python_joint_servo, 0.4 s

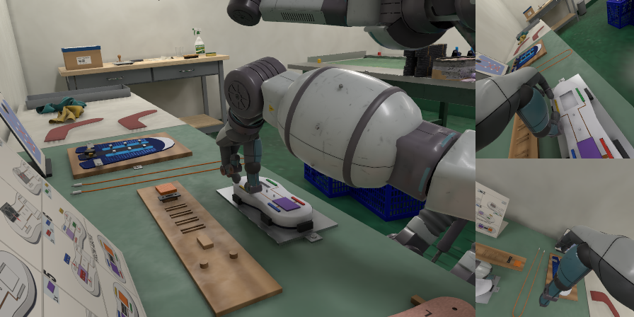R joints 126 48 -56 118 -105 106 -119, 654 -171 439, 0 0 -100, 100 0 0, 119, tips 21 -14 152, 30 130 154, 6 130 155. L joints 81 44 -55 116 77 -68 -17, 624 48 38, 1 -2 -100, -24 97 -2, 22, tips 24 -28 134, 25 -86 136, 9 -55 79. Torso joints 378. Camera 795 776 351, -21 -92 -32, -97 24 -7
right.servo_j([2.192, 0.845, -0.980, 2.062, -1.839, 1.858, -2.072])
right.gripper.move(0.119)
right.move_thumb(0.021, -0.014, 0.152)
right.move_index(0.030, 0.130, 0.154)
right.move_middle(0.006, 0.130, 0.155)
left.servo_j([1.407, 0.776, -0.966, 2.029, 1.337, -1.189, -0.295])
left.gripper.move(0.022)
left.move_thumb(0.024, -0.028, 0.134)
left.move_index(0.025, -0.086, 0.136)
left.move_middle(0.009, -0.055, 0.079)
torso.move(0.378)

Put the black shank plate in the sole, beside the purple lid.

right.servo_j([2.192, 0.845, -0.980, 2.061, -1.839, 1.857, -2.074])
left.servo_j([1.482, 0.702, -0.977, 1.915, 1.367, -1.219, -0.325])
left.gripper.move(0.020)
left.move_thumb(0.024, -0.030, 0.133)
left.move_index(0.025, -0.087, 0.135)
left.move_middle(0.009, -0.054, 0.092)
